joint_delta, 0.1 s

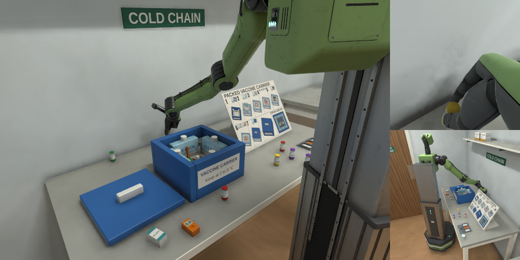R joints 4 44 44 -49 119, 333 -697 69, 30 -19 -93, -43 -90 4, 7, tips 15 31 124, 16 61 125, 7 43 67, -10 41 58. Torso joints 887. Base. Camera 359 452 548, -13 -91 -39, -99 16 -4

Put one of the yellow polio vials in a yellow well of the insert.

R413515609525492493t501511497i501489497m500500497r500501499 B500500500
